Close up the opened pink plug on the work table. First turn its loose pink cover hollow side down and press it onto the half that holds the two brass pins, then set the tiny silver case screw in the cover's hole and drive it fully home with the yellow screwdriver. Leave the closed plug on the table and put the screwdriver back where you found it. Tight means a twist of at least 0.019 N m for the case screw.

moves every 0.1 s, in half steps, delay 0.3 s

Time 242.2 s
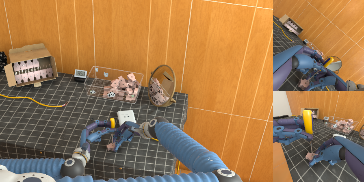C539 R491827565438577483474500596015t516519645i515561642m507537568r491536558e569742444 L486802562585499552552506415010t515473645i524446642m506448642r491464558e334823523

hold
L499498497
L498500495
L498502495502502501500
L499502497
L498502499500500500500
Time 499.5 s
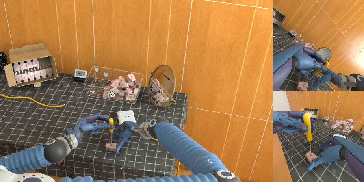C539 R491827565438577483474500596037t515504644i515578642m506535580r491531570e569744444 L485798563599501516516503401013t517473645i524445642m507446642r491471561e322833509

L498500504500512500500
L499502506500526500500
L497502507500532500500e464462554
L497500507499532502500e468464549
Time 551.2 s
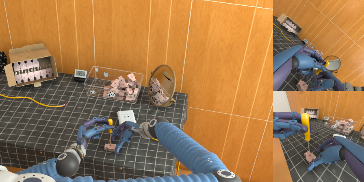C539 R491827565438577483474500596037t515504644i515578642m506535580r491531570e569743444 L484798562588501548548503412013t517473645i524445642m507446642r491471561e337841492

L496500505500528500500e451478552
L495500506500528500500
R499496497 L495500506500528500500
L497500505499528502500
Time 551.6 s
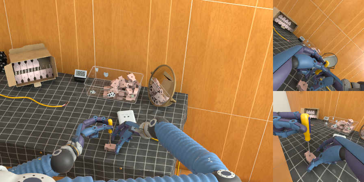C539 R491827565438577483474500596037t515504644i515578642m506535580r491531570e569743444 L484798562593501536536503407013t517473645i524445642m507446642r491471561e331839497

L497500505499528502500
L497500505500528500500e464472543
L497500505500526500500e473480529
L496500503499518502500
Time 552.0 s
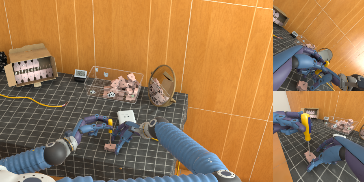C539 R491827565438577483474500596037t515504644i515578642m506535580r491531570e569743444 L484798563599501517517503402013t517473645i524445642m507446642r491471561e322834507

hold
L499500497500502500500
L499500497
hold
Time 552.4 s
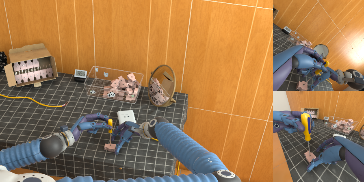C539 R491827565438577483474500596037t515504644i515578642m506535580r491531570e569743444 L483798563600501502502503400013t517473645i524445642m507446642r491471561e316830514

hold
hold
L499500502500512500500
L500500504500524500500
L498500508499528502500
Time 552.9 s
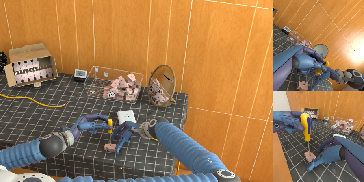C539 R491827565438577483474500596037t515504644i515578642m506535580r491531570e569743444 L483798563600501502502503400013t517473645i524445642m507445642r491471561e316830514

L497500505499530502500
L497500505500530500500
L499500506500530500500
L499500506499530502500
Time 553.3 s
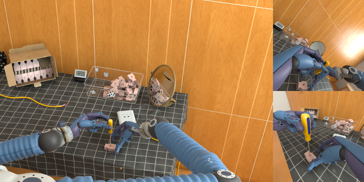C539 R491827565438577483474500596037t515504644i515578642m506535580r491531570e569743444 L484798563599501487487503401013t517473645i524445642m507445642r491471561e312824522

L499500506501528503500
L498500504502518501500
hold
L496500498499502502500
